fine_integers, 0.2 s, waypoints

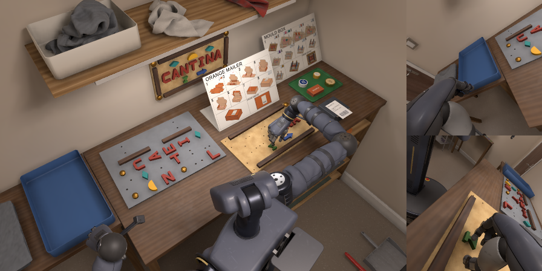R 266 -570 41, 1 1 -100, 23 97 1, 19, tips 15 22 124, 15 68 125, 6 44 74, -10 40 66, -21 39 60. L 359 302 252, 0 0 -100, -100 0 0, 96, tips 15 12 123, 21 -106 124, 4 -106 125, -13 -107 122, -28 -104 102. Base. Camera -139 368 1246, 45 -46 -76, -74 -67 -3
26557,-56966,4068,3690,31164,228,1895,1501,2197,12435,1531,6796,12546,619,4388,7413,-1014,4015,6602,-2100,3882,5953,35908,30185,25174,22160,-22220,18,9600,1507,1198,12309,2108,-10567,12423,399,-10621,12529,-1253,-10688,12155,-2814,-10443,10219,0,0,0

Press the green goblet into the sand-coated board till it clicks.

26547,-57008,5050,3661,31251,-61,2706,1517,2163,12432,1431,8396,12646,609,4394,7430,-1020,4021,6624,-2055,3882,5944,36011,30013,25266,22162,-22227,-8,9600,1507,1198,12309,2108,-10567,12423,399,-10621,12529,-1253,-10688,12155,-2814,-10443,10219,4,0,4
